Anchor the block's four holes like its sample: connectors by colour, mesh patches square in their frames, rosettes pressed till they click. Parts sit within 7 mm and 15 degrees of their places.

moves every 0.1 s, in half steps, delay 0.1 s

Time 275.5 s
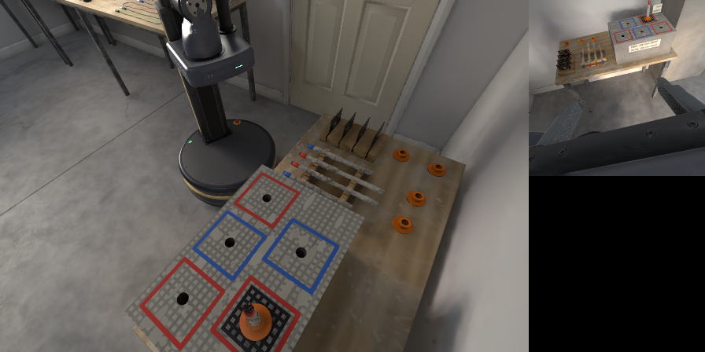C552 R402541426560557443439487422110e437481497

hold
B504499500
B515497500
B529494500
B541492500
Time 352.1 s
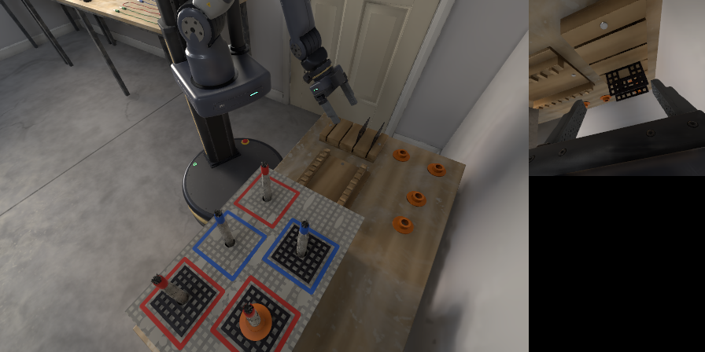C552 R556628404553574458562499578096e505501433

R524530489
R510512490
hold
hold
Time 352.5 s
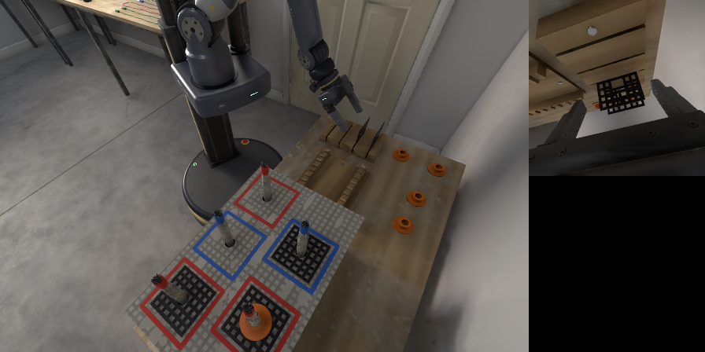C552 R561634403554574459560500580096e513508432

hold
hold
R498498498
R496498496
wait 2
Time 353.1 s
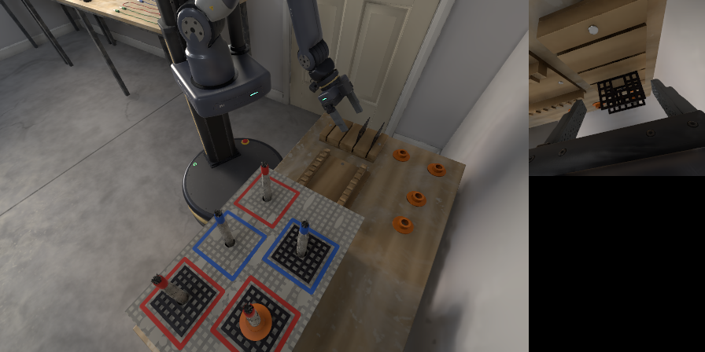C552 R561634402554574460560500580096e513508431

hold
R510514494
R522528485
R527534479
R525532479
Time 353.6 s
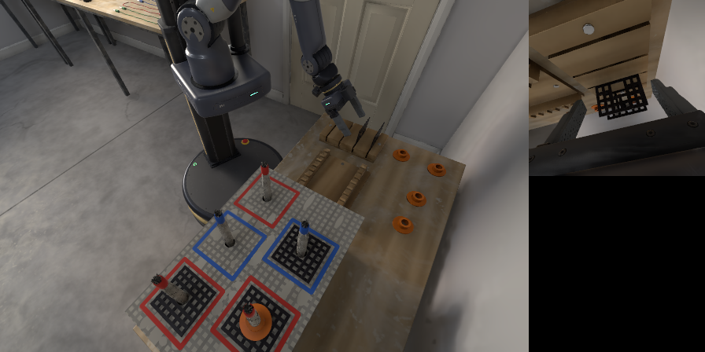C552 R564638400554574460560500580096e515511430

R520524485
R512514492
R504506496
hold
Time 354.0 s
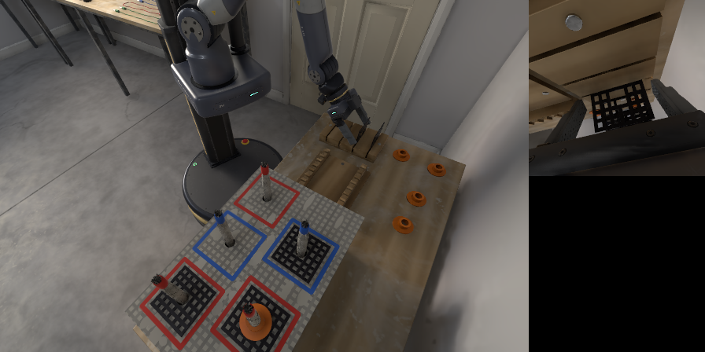C552 R568643397554574460560500580096e520517427

hold
R498498500500500500476
hold
hold
hold
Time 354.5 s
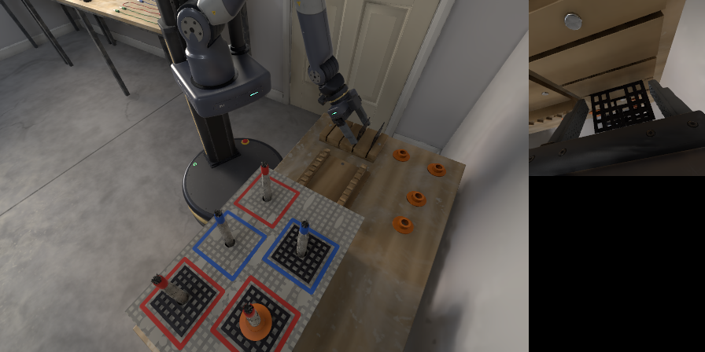C552 R568643397554574460560500580084e520517427

hold
hold
R498500500500500500493
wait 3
R498498500500500500504
hold
hold
R498494500
R498486500
R498466500
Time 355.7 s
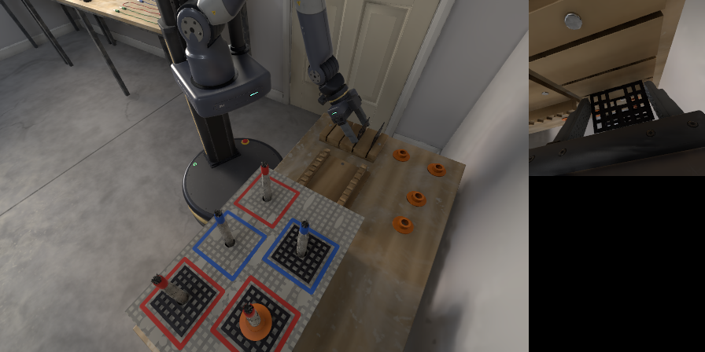C552 R568643397554574460560500580078e520517427

R496444498500502498500
R486426484506512494500
R473414465512524488500
R458414443520540481500
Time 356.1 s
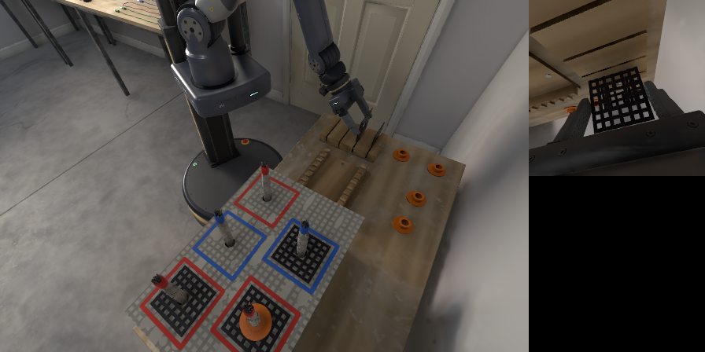C552 R567632396554574459563498578078e512508428

R444420429525554475500
R438428422529562471500
R436438422533562469500
R436446426535560469500
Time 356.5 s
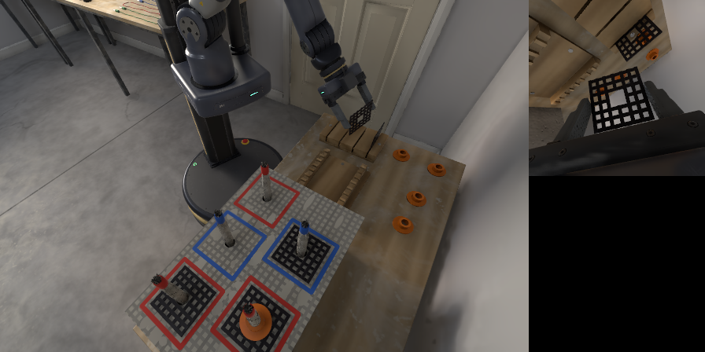C552 R556614382550572452584473547078e495496426

R436452432537558469500
R438456436539556467500
R440460440541552467500
R443462446543550467500
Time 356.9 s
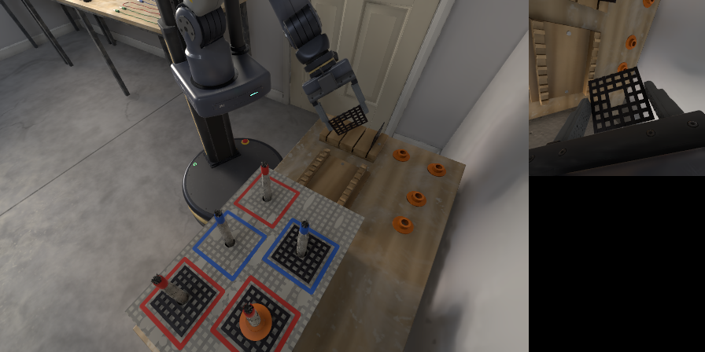C552 R542603366546574452583445496078e480489425

R443464450543548465500
R441464448541546465500
R437464448539546465500
R428460444541548463500
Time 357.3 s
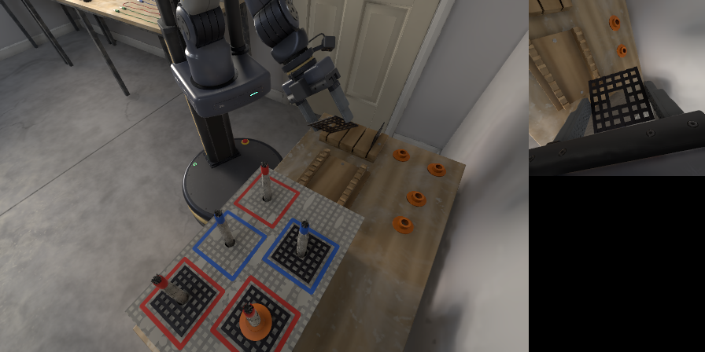C552 R530595355550576459556435449078e469486423

R424460442539546463500
R416460440539544465500
R410460438539542465500
R404462437537542467500
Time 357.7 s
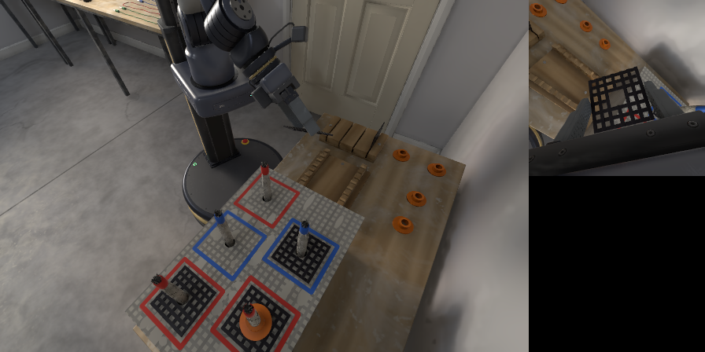C552 R513586342558573463514446417078e460485422

R402464437535542469500
R400470439531538473500
R396478437529538477500
R392488435528538481500
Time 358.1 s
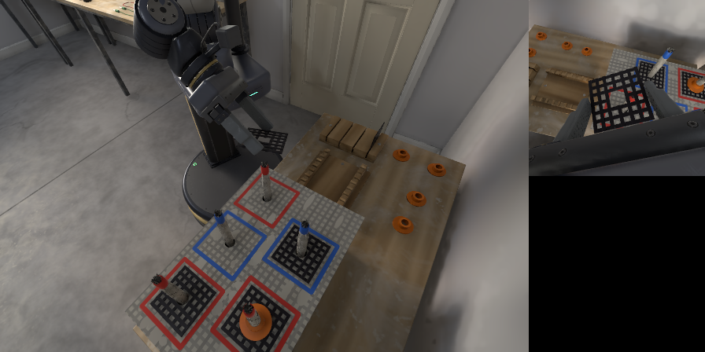C552 R492579329563568463476472407078e452487416

R394498437524536485500
R402504443518532488500
R419508452514526490500
R441506464510520494500
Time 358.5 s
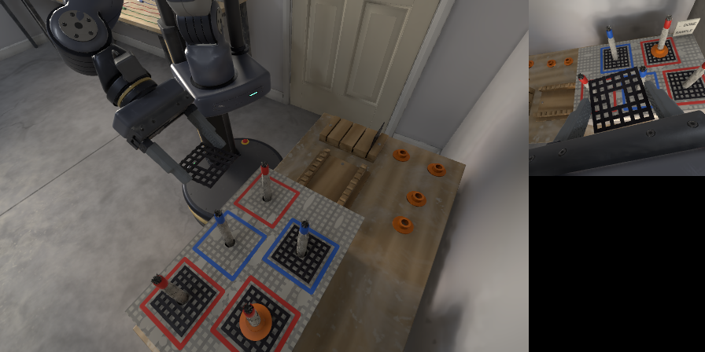C552 R466578314561567458447495415078e442492406

R461504477506512498500
R482502490502506500500
hold
hold
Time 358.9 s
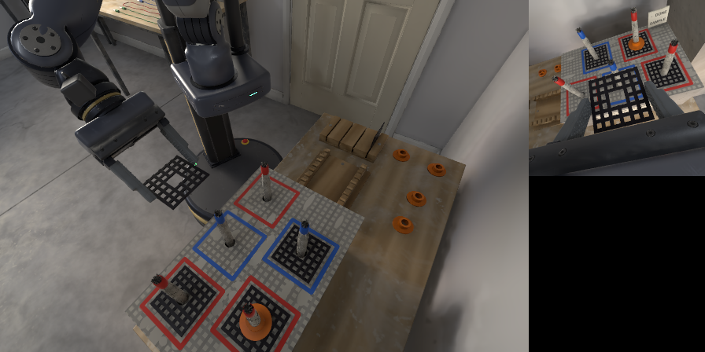C552 R459579309559568456441500420078e440493404

hold
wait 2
R502498504
hold
hold
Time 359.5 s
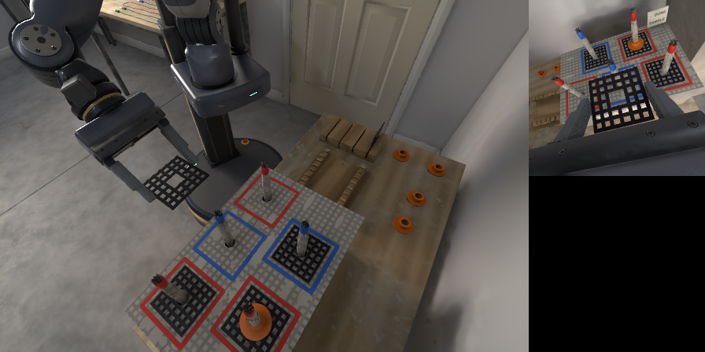C552 R459579309559568456440500420078e440493404

hold
R516500492
R531502479
R547504469
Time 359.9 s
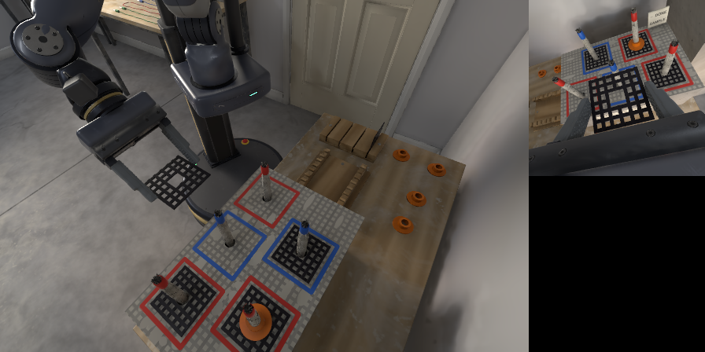C552 R460579309559568456440500420078e441493404

R555504463
R555506463
R547510469500502498500
R531514479
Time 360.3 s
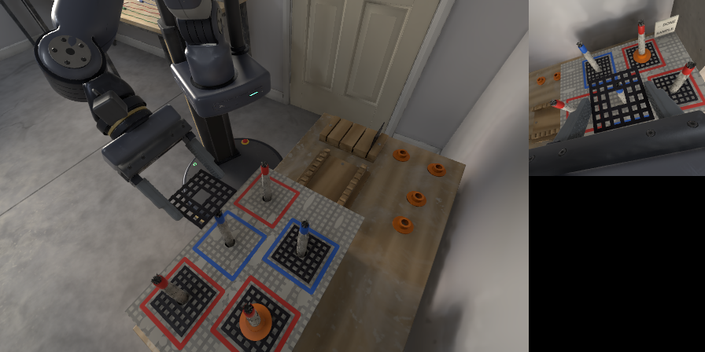C552 R472580301559568456440500420078e445496398

R518516490
R506520498
R500524500
R498526502
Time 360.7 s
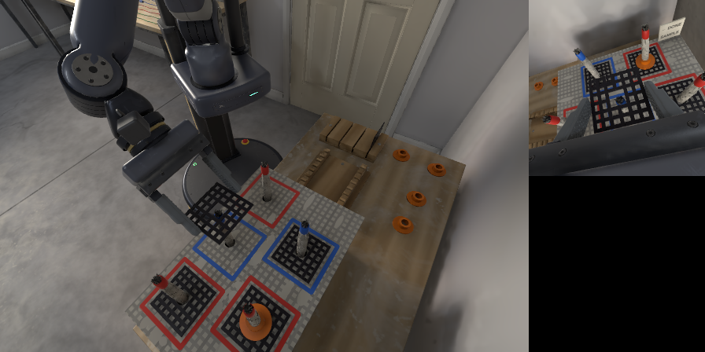C552 R476584297559567456440500420078e447499394

R500534502
R500552502
R500570500
R498580500
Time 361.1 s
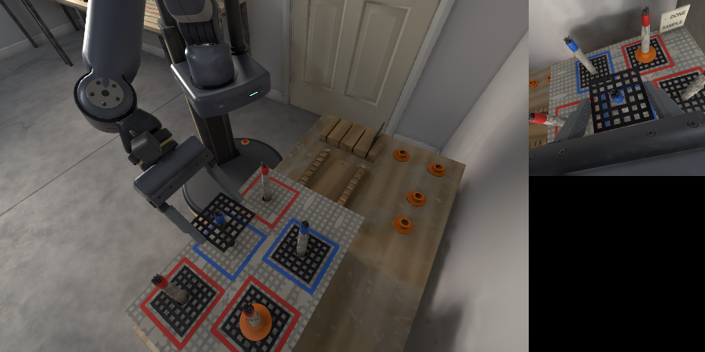C552 R477593297559567456440500420078e447502390

R498578502
R498560502
R500538502
R500518502
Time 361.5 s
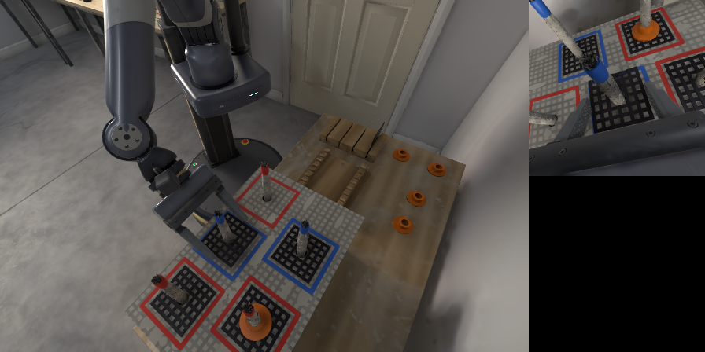C552 R476609297559567456440501420078e446510382

hold
hold
R500498500500500500500
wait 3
R500498502500500500514
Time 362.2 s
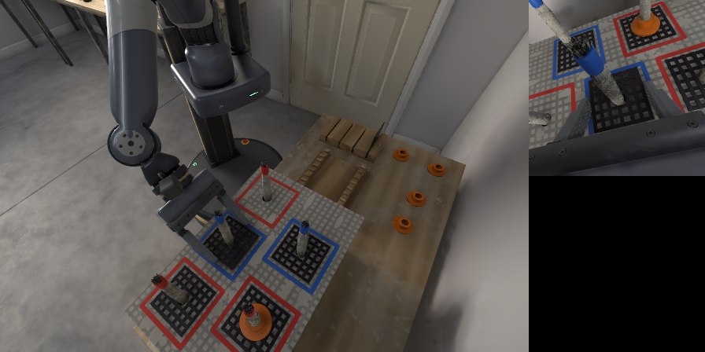C552 R476611297559567455440500420078e446511381

hold
hold
hold
hold
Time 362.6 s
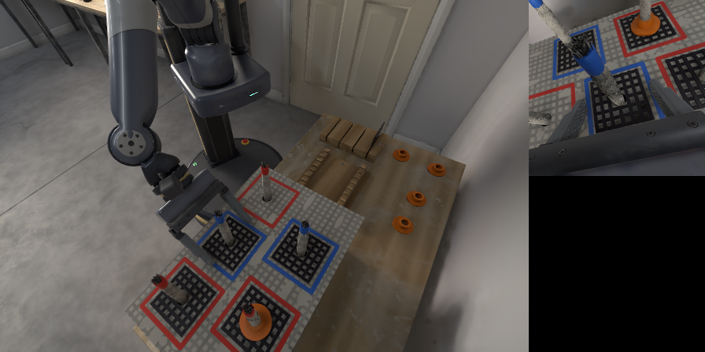C552 R476611297559567455440500420092e446511381

hold
R496494504500500500504
R488482510
R475452523500500502500
R465422537498498504500
R479410555488494512500
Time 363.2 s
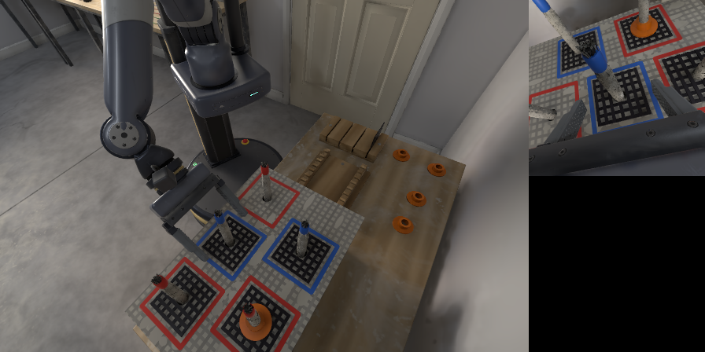C552 R474606299559568455440500420096e445507385

R504418568477488523500
R538436577467474535500
R562460576461462543500
R576478572461452547500
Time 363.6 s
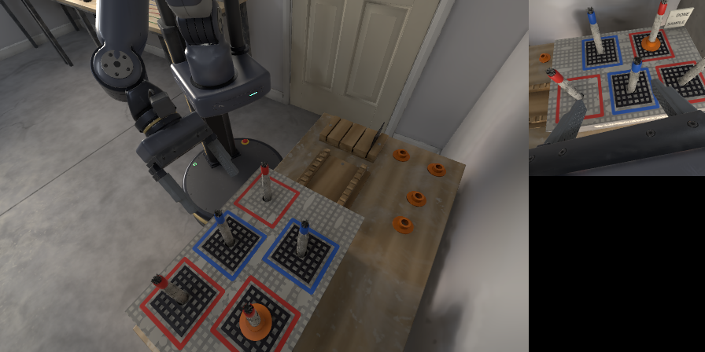C552 R474589313552569450450477416096e448492405

R578490568463450547500
R580500566465448545500
R582506566467446543500
R580514566469446541500
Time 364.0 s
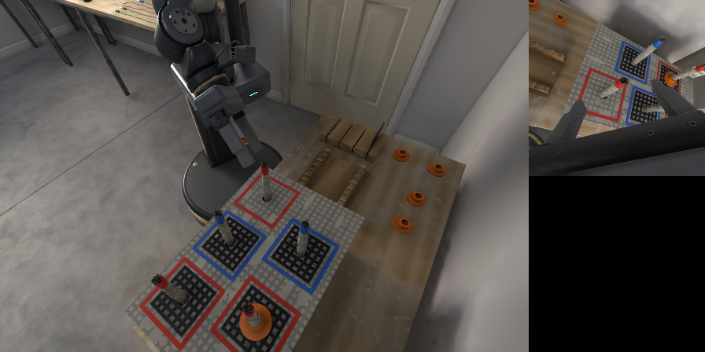C552 R492587328546572448498442418096e455486419

R582522570471446541500
R580530572471448541500
R580534574469446541500
R574536572469448541500
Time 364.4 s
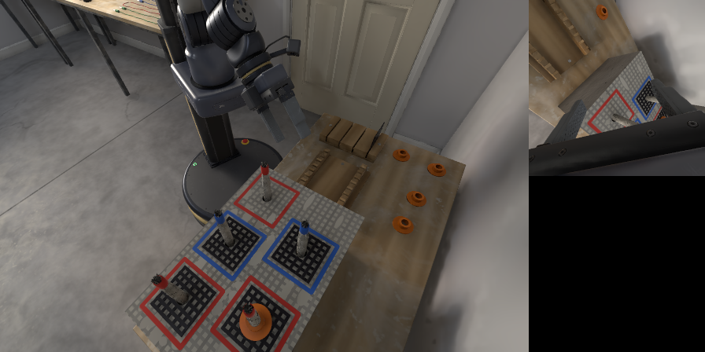C552 R510592344543575449548433443096e461485424

R572540576467446541500
R574542580465444541500
R576542582463440539500
R578546588463438535500
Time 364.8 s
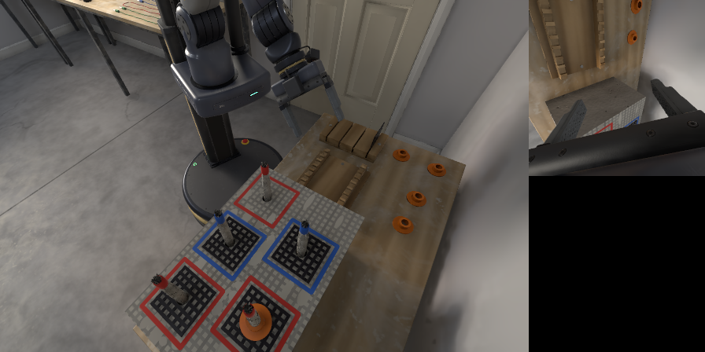C552 R527600360540575448583446487096e471486426

R578548590465436533500
R583554596469434531500
R583556596471436527500
R582562592473440523500
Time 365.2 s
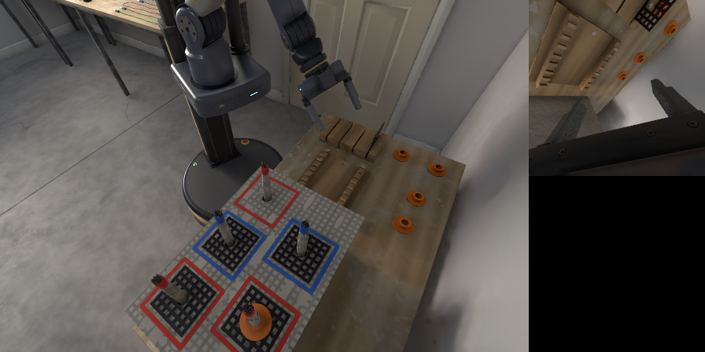C552 R544612380546572449587474542096e488492427

R584568582477444521500
R577568554482456514500
R563562524490472508500
R544548501496486504500
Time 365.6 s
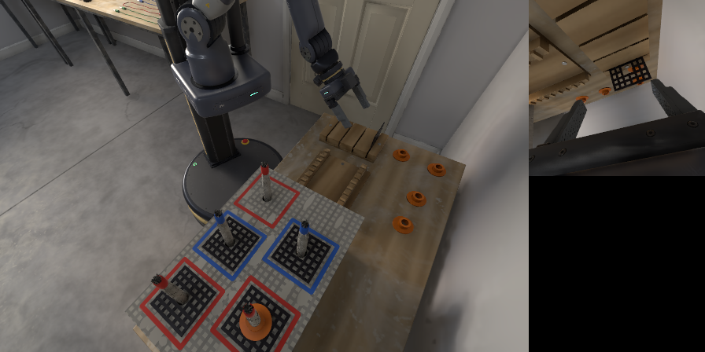C552 R563626397555572456564498577096e508504430

R524528489
R510512490
hold
hold
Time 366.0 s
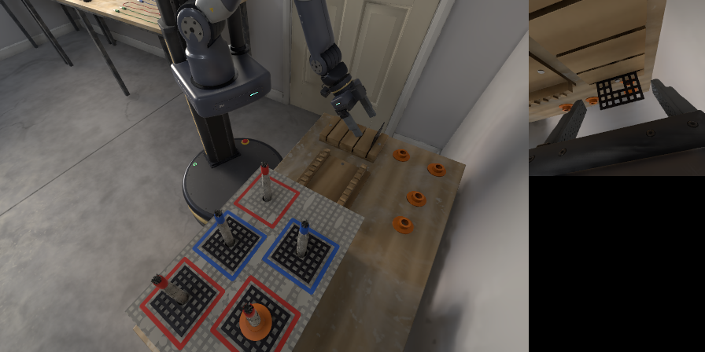C552 R570634396556572459559500581096e515511428

hold
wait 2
R496498498
hold
R498498498
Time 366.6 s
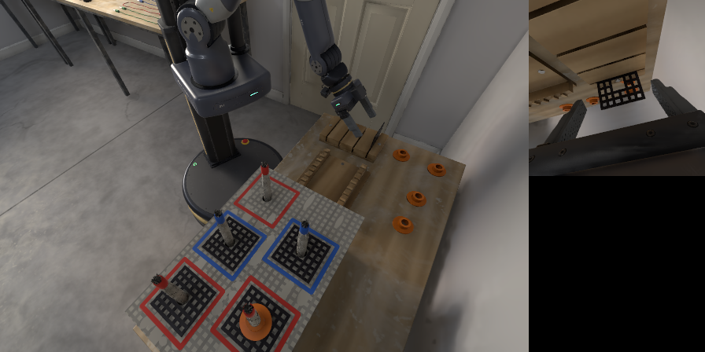C552 R570634396556572459559500580096e515511428

hold
hold
R510514492
R524528483
R527534479
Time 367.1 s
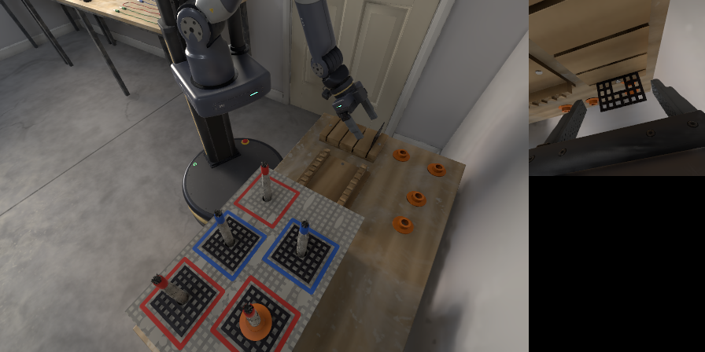C552 R571636394556572459559500580096e515512427

R527532479
R520526485500502498500
R512514492
R504506496500500500500
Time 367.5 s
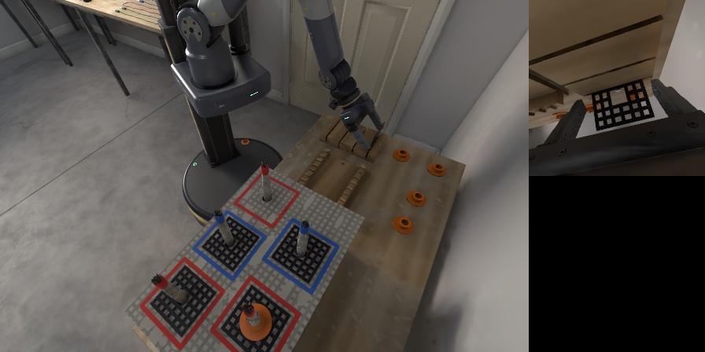C552 R577643390556572458560500580096e521520424

hold
R498498500
hold
R498498500500500500476
hold
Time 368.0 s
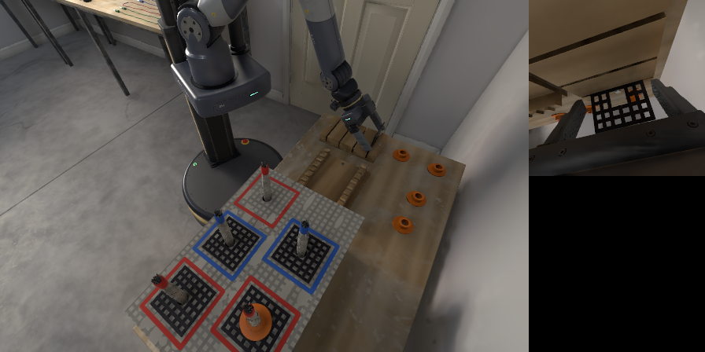C552 R577643390556572458560500580096e521521424

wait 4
R498498500500500500493
hold
hold
hold
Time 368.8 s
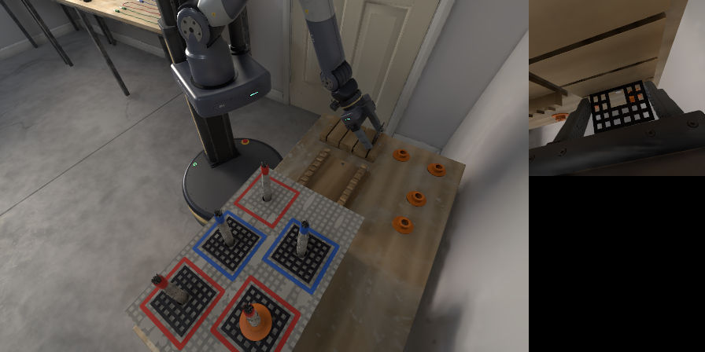C552 R577643390556572458560500580078e521520424

R498498500500500498504
hold
R498500500500500500500
hold
hold
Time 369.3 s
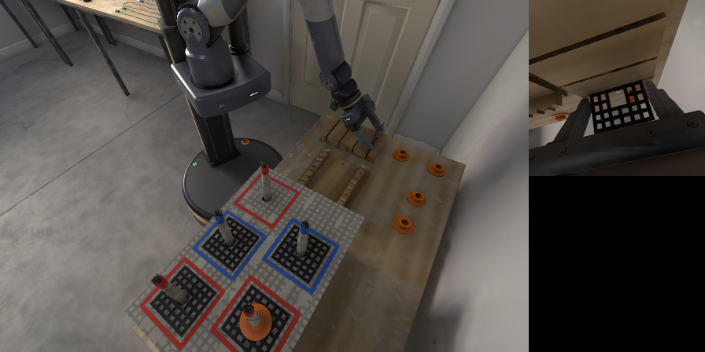C552 R577643390556572458560500580078e521521423

R498494500
R498484500
R498464500
R498442498498498500500
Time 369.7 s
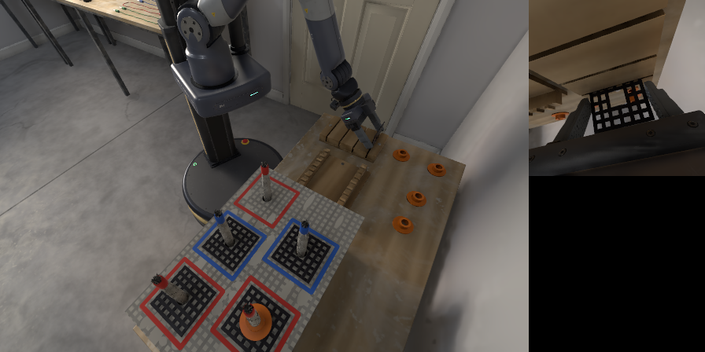C552 R577642390556572458560500580078e520519424

R490424488492488504500
R481416476482474510500
R471416463472460517500
R461420453465448521500
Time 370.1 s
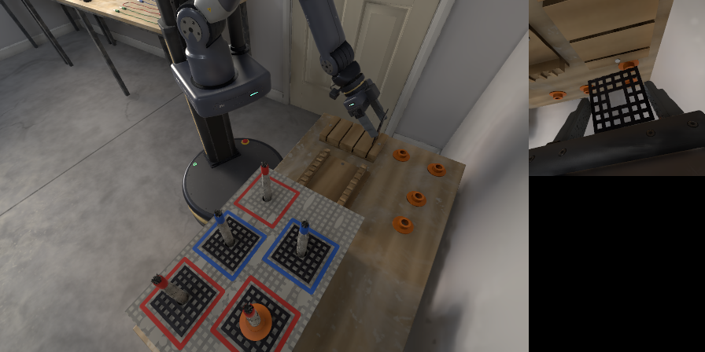C552 R575627387557571459551508585078e511508425

R455430447461446527500
R455440447459448531500
R453446449459448535500
R447452447459450541500
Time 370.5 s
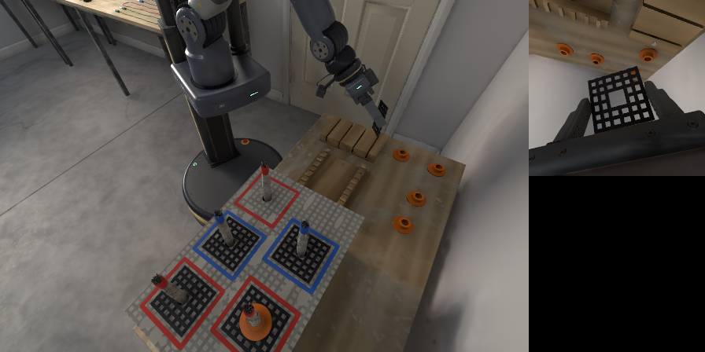C552 R567611377559572462510540591078e495497422

R445456447459456545500
R440456444459458549500
R432458440457464553500
R426456436458468559500
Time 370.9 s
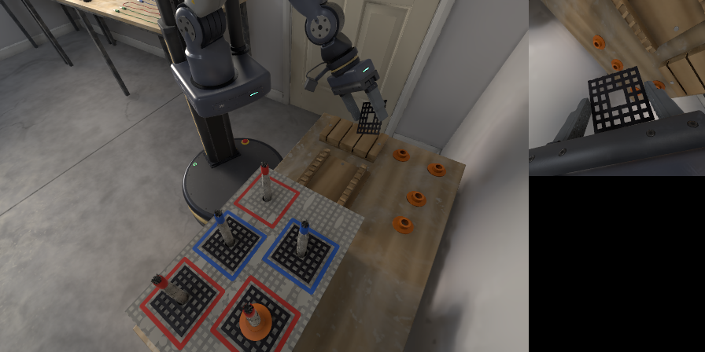C552 R555602366547578459462560570078e484491423

R416454434460476567500
R406454434464486571500
R394450433472498575500
R384450435482514573500
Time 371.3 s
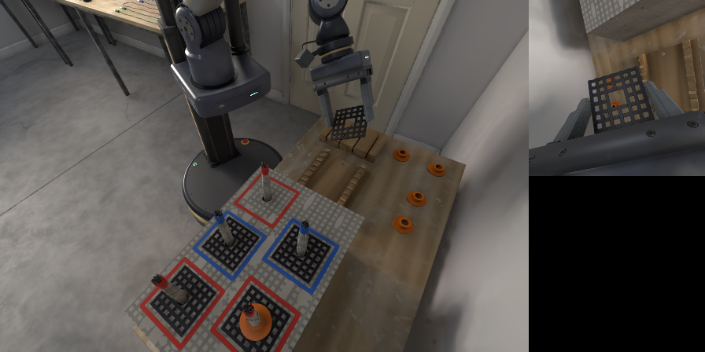C552 R536592351516580442422546542078e479489425

R387454447492526562500
R397460459499530550500
R421470472503526536500
R452482485503518522500
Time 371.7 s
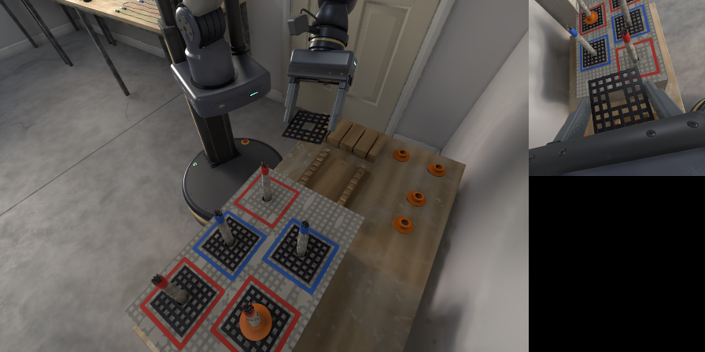C552 R510581339466572439416506554078e480490421

R476492495502510510500
R492498498500504502500
hold
hold
